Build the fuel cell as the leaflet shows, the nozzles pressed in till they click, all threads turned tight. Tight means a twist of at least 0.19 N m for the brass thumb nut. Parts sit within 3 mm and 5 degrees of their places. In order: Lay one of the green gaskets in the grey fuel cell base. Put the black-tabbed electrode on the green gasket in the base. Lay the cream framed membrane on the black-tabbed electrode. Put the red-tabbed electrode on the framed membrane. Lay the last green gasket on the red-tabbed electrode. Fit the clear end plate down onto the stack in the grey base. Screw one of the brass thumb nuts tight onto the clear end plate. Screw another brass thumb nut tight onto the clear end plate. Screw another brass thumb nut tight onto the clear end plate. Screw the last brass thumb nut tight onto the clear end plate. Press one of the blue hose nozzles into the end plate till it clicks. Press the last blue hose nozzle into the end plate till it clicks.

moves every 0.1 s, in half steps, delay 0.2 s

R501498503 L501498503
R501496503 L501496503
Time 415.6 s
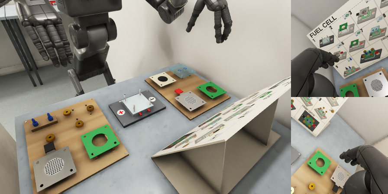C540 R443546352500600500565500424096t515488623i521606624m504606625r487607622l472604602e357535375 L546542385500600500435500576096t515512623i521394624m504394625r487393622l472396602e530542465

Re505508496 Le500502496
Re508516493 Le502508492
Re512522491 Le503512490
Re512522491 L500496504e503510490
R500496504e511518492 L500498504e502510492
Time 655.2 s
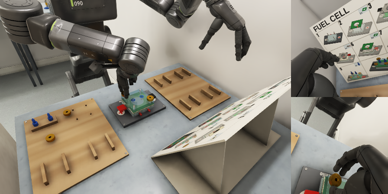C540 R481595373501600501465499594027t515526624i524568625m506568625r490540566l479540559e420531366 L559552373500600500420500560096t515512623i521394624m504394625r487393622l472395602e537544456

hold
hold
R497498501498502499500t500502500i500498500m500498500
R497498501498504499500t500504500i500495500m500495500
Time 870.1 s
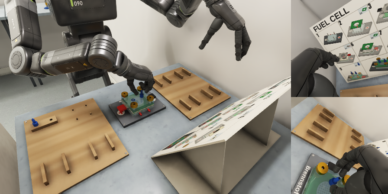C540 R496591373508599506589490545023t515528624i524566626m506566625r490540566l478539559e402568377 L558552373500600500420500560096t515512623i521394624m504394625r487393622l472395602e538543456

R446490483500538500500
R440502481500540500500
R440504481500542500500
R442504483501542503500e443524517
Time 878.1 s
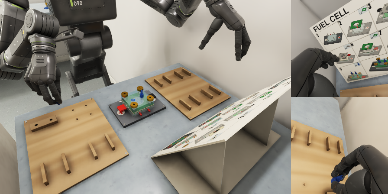C540 R434584350501600492518492402005t515535624i523555626m507556625r490543556l478542551e365583392 L558552373500600500420500560096t515512623i521394624m504394625r487393622l472395602e538543456

R606498535500464500500
R606496535498464499500
R606496535499464497500
R605498537501464498500
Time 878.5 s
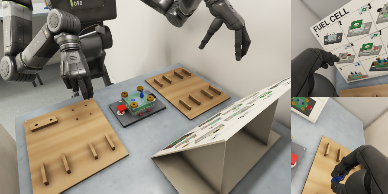C540 R455584357503600493542492410005t515535624i523555626m506556625r490543556l478542551e379583390 L558552373500600500420500560096t515512623i521394624m504394625r487393622l472395602e538543456

R604498536501464498500e566484491
R600498534498466499500e555474479
R579510526499474497500e533474476
R544530517501484498500e507490490
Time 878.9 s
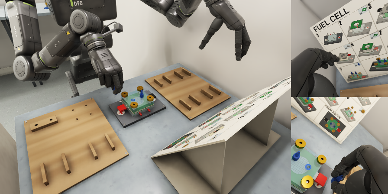C540 R477584364505600494563492423005t515535624i523555626m506556625r490543556l478542551e393581389 L558552373500600500420500560096t515512623i521394624m504394625r487393622l472395602e538543456

R513534506e491504503
R497520501
hold
hold
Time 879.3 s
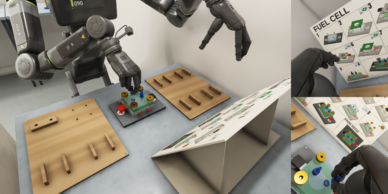C540 R488589368506600495573492432005t515535624i523555626m506556625r490543556l478542551e397578386 L559552373500600500420500560096t515512623i521394624m504394625r487393622l472395602e538543456

hold
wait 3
R496498499
hold
hold
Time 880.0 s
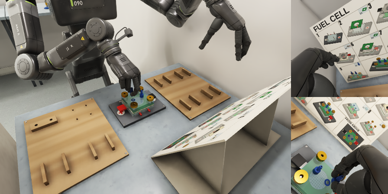C540 R488589368506600495573492432005t515535624i523555626m506556625r490543556l478542551e396579387 L558552373500600500420500560096t515512623i521394624m504394625r487393622l472395602e538543456

hold
R501510503501500496500
R503520502503500492500
R503522502503500492500
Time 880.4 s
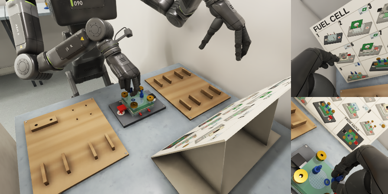C540 R488589368507600495573491432005t515535624i523555626m506556625r490543556l478542551e396579387 L558552373500600500420500560096t515512623i521394624m504394625r487393622l472395602e538543456

R502516501502498494500
R499512502501490498500
R497508501500480500500
R497506501500472500500
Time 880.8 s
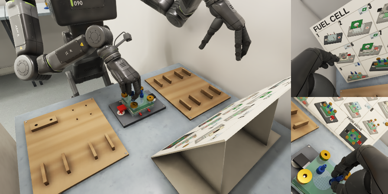C540 R489594368511599497574490433005t515535624i523555626m506556625r490543556l478542551e393581389 L558552373500600500420500560096t515512623i521394624m504394625r487393622l472395602e538543456

R497506501500470500500
R496506499500480500500
hold
hold
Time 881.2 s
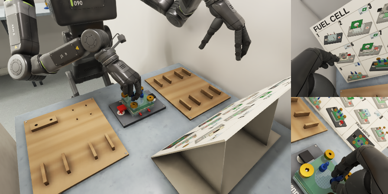C540 R489594368512599498584489447005t515535624i523555626m506556625r490543556l478542551e390579386 L558552373500600500420500560096t515512623i521394624m504394625r487393622l472395602e538543456

hold
R497508501502484501500t502522491i498487494m499489494
R497512501500466500500t502523491i497486494
R496514499500458500500t502524491
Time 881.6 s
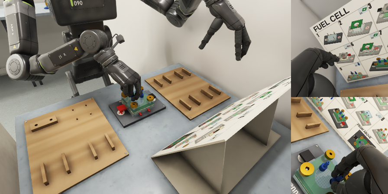C540 R489594368512599498585489448005t515535624i524555626m506556625r490543556l478542551e389579386 L558552373500600500420500560096t515512623i521394624m504394625r487393622l472395602e538543456

R494516501499458502500i497488495
R494520501501458503500
R494520501501456503500
R496520499502456501500
